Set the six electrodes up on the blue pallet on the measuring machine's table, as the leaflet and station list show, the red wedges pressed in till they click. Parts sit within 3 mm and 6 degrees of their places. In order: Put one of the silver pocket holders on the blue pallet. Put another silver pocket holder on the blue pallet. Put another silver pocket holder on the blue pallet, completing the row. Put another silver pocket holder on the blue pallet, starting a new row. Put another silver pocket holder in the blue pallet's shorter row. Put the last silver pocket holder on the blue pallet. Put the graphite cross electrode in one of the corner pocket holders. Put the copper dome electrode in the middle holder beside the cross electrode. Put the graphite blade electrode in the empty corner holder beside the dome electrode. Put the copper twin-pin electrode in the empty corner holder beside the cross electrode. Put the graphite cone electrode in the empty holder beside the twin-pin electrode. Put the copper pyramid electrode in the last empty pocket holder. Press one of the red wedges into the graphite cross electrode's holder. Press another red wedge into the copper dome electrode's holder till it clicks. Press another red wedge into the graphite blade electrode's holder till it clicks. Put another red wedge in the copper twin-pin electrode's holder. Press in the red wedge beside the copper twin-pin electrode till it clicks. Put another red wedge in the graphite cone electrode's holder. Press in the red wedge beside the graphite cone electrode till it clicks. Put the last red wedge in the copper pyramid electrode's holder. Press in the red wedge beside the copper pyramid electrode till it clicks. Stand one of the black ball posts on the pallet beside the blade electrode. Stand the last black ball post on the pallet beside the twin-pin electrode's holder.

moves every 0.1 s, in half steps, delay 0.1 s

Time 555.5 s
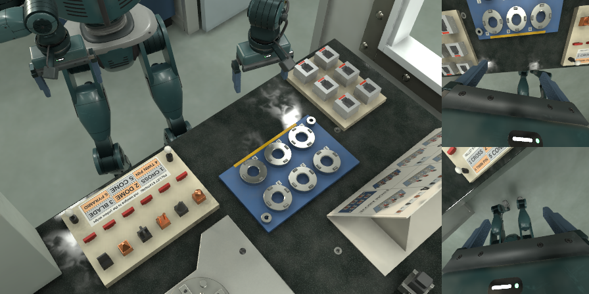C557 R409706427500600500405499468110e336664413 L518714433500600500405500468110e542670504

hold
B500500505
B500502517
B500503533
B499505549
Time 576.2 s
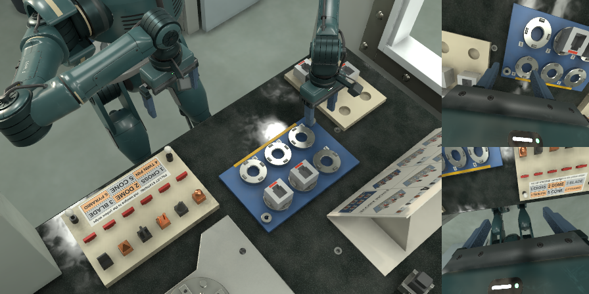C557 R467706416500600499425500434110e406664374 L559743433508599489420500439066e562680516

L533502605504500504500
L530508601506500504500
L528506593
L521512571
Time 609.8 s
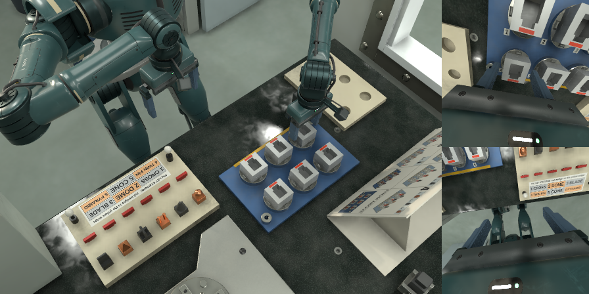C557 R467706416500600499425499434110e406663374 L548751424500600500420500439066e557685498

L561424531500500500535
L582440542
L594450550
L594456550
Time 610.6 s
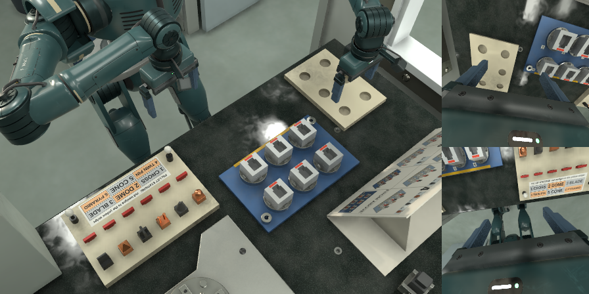C557 R467706416500600499425500434110e406663374 L578727440500600500420500439110e561674513

L518492509
hold
hold
hold
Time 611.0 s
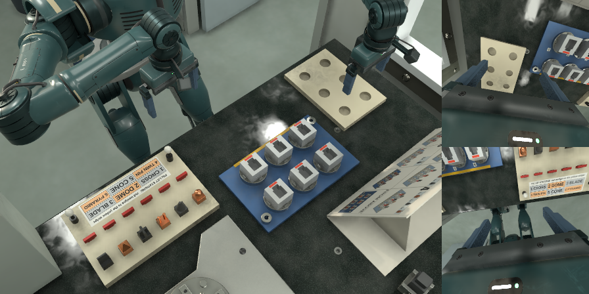C557 R467706416500600499425499434110e406663374 L583725442500600500420500439110e561673514

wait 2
B499505502
B498513506
B496522510
B496527513
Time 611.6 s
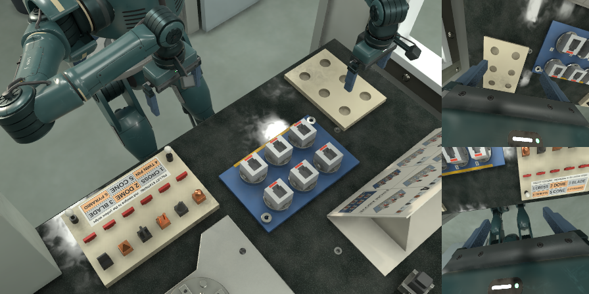C557 R470706419500600500426500433110e408663376 L586725446501600500421501439110e562673517

B496528513
B497524511
B497517508
hold
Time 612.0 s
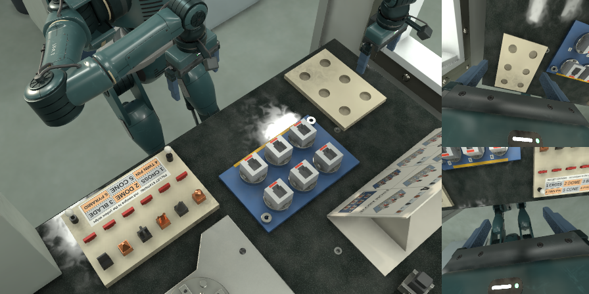C557 R480706429500600499428499430110e419663384 L595725461500600500423500436110e569673530

hold
hold
hold
hold
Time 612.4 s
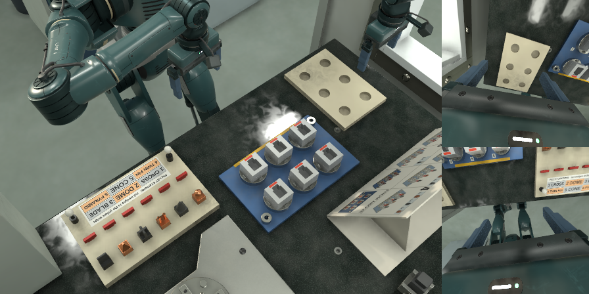C557 R480706429500600499429500430110e421663385 L595725461500600500424500436110e569673532

hold
hold
R493506484498500498460
R485512467496502496460
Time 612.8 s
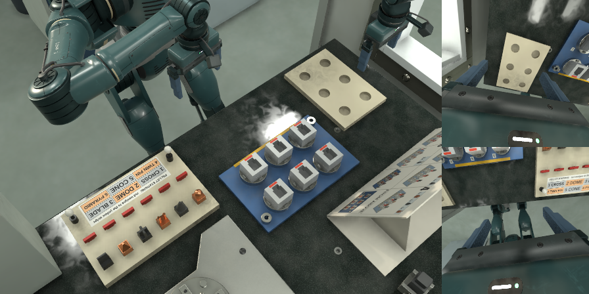C557 R481706430500600499429500430110e421663385 L595725462500600500424500436110e569673532

R471520441494504494460
R462526420492504492460
R458530408490504492460
R458532408490504492460
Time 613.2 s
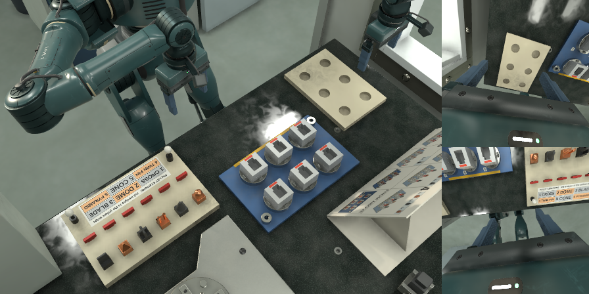C557 R475710416505600494427500432077e409667383 L595725462500600500424500435110e569673532

R458532408488504493468
R456532408488504493500
R456532406488506491500e411522524
R456532406490506490500e419520528
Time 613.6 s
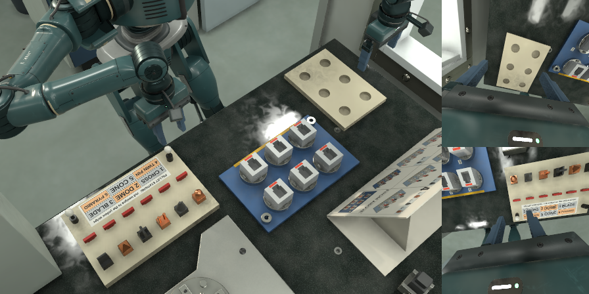C557 R466717397511599487425499434041e390675385 L595725462500600500424500435110e569673532

R458530406490504490500e431520529
R456530406488504493500e437516531
R456532406488504493500
R458530410488504491500
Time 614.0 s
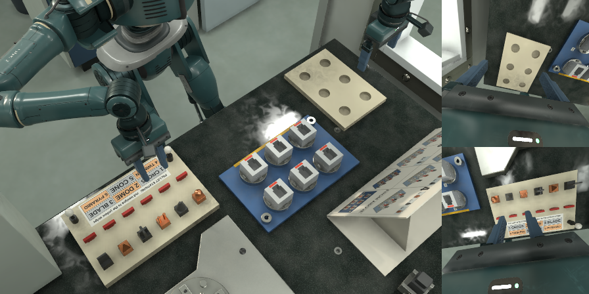C557 R457724377517596479423499437041e374679392 L595725462500600500424500435110e569673532

R458540412488506491500
R463550422488506491500
R471562441
R480566463
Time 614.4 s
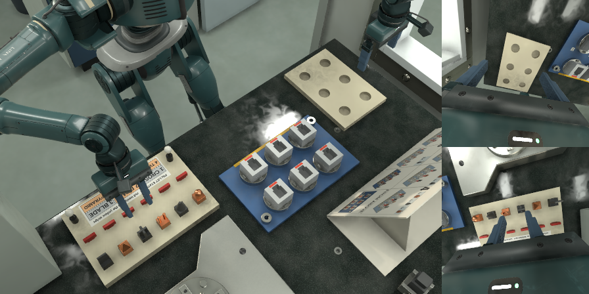C557 R448735358522593471420500440041e364682398 L595725462500600500424500435110e569673532

R491550482
R498530496
R500514500
R500508500
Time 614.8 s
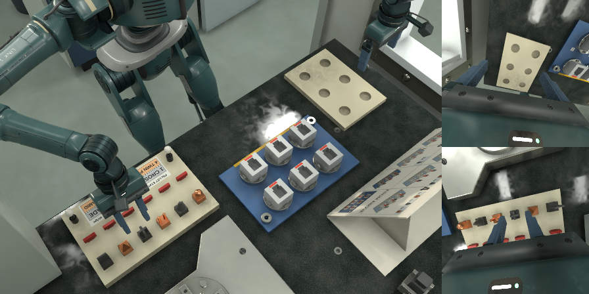C557 R447742356523593470420500440041e364682398 L595725462500600500424500435110e569673532

R502504500
hold
hold
hold
R506510502
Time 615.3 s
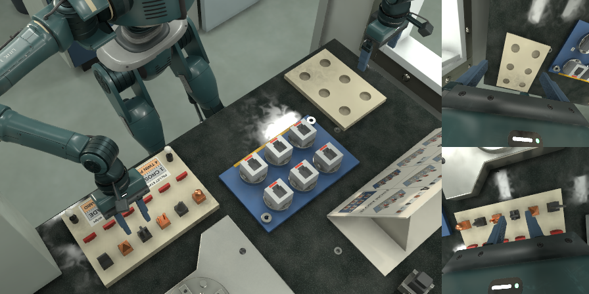C557 R447743356522593470420500440041e365683398 L595725462500600500424500435110e569673532

R512522503
R512536501
R506546502
R502550502
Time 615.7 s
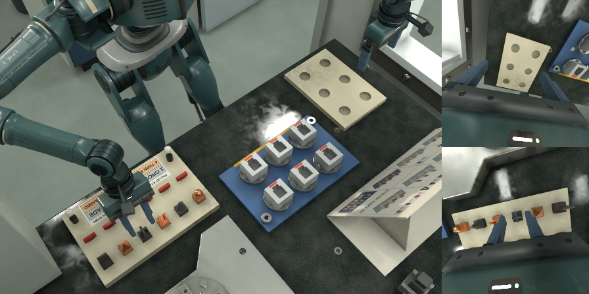C557 R450749356522593470420500440041e366683396 L595725462500600500424500435110e569673532

R500548500
R500538500
R498526500
R500510500
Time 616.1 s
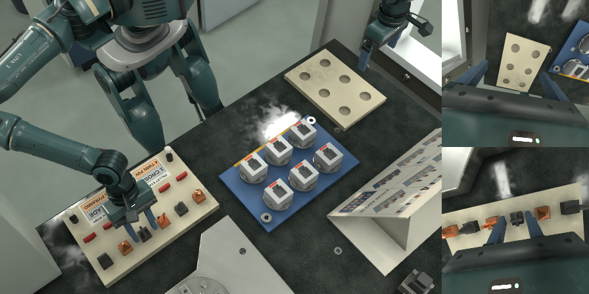C557 R450758356523593470420500440041e368685395 L595725462500600500424500436110e569673532

hold
hold
R500500500500500500460
hold
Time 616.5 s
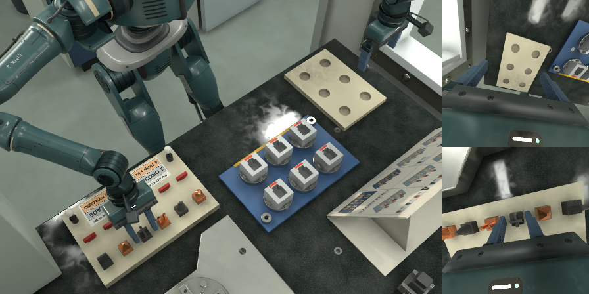C557 R450758356522593470420500440040e369685395 L595725462500600500424500435110e569673532

hold
hold
hold
hold
hold
